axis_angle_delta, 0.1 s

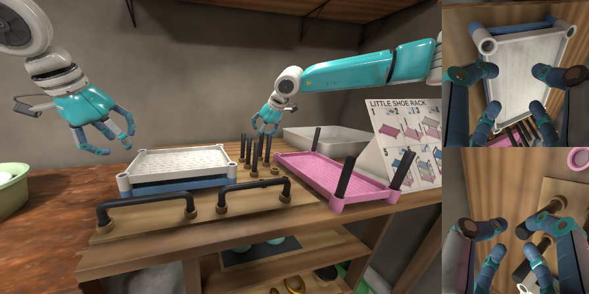R 654 -399 143, 59 -6 -80, -51 75 -43, 29, tips 0 -20 123, 24 0 123, 0 22 123, -24 0 123. L 553 72 180, 43 -26 -87, 76 62 18, 50, tips 0 32 123, 32 0 123, 0 -32 123, -32 0 123. Base. Head -21 20. Camera 164 -34 280, 88 -34 -34, -36 -93 0

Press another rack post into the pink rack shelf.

right position: 0.0 0.0 -2.0; gripper: 1.9; thumb: 0.0 0.5 0.0; index: -0.5 0.0 0.0; middle: 0.0 -0.6 0.0; ring: 0.5 0.0 0.0
left position: 0.0 0.0 0.0; gripper: 5.1; thumb: 0.0 0.1 0.0; index: 0.0 0.0 -0.1; middle: 0.0 0.0 0.0; ring: -0.1 0.0 0.0
base: 0.0 0.0 0.0
head: 0.1 0.0
